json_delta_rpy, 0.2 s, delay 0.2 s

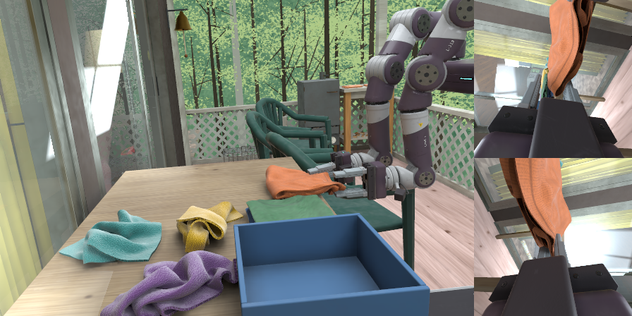R 533 -69 7, 99 6 -13, 13 1 99, 9. L 498 80 22, 100 -5 -4, -4 1 -100, 46. Base. Camera 810 1018 373, -4 -97 -26, -100 6 -8

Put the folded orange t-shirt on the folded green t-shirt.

{"right": {"grip": 0.05}, "left": {"position": {"x": 6.0, "y": 0.3, "z": -0.6}}}
